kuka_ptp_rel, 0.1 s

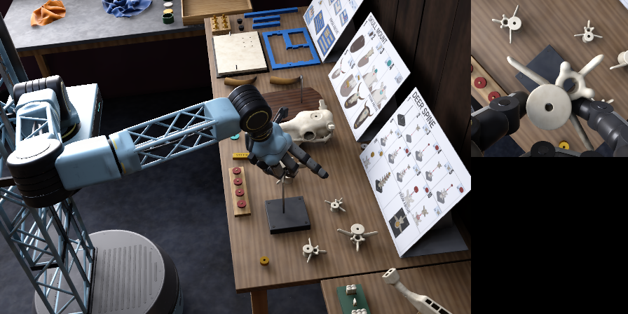R joints 81 75 93 98 115 -72 -117, 702 -305 1090, 27 25 -93, 68 -73 0, 39, tips 0 -31 177, 30 125 157, 0 31 179, -30 -25 119. Torso joints 554. Base. Camera 535 -1292 2041, 4 74 -67, 99 -12 -8

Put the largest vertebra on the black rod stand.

PTP_REL {A1 -0.24, A2 0.03, A3 -0.02, A4 -0.11, A5 0.01, A6 -0.05, A7 -0.11}
GRIP(23.7)
